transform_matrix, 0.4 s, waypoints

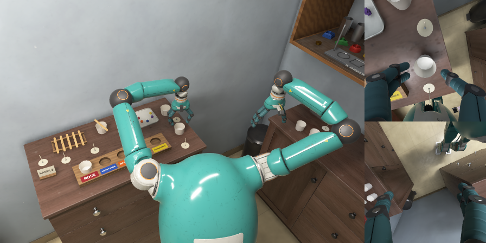R 283 -336 209, 0 0 -100, 0 100 0, 126, tips 0 -75 146, 12 74 147, -12 74 147. L 470 41 75, 0 0 -100, -3 -100 0, 62, tips 0 40 145, 12 -39 147, -12 -39 147. Base. Camera -595 227 1099, 71 -13 -69, -15 -99 4
right matrix: -1.000 -0.001 0.000 0.283 -0.001 1.000 0.000 -0.336 0.000 0.000 -1.000 0.209; gripper: 0.126; thumb: 0.000 -0.075 0.146; index: 0.012 0.074 0.147; middle: -0.012 0.074 0.147
left matrix: 0.999 -0.033 0.000 0.470 -0.033 -0.999 0.004 0.041 0.000 -0.004 -1.000 0.075; gripper: 0.062; thumb: 0.000 0.040 0.145; index: 0.012 -0.039 0.147; middle: -0.012 -0.039 0.147
base: 0.000 0.000 0.000

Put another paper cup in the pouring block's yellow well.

left matrix: 0.999 -0.033 -0.001 0.468 -0.033 -0.999 0.005 0.039 -0.001 -0.005 -1.000 0.054
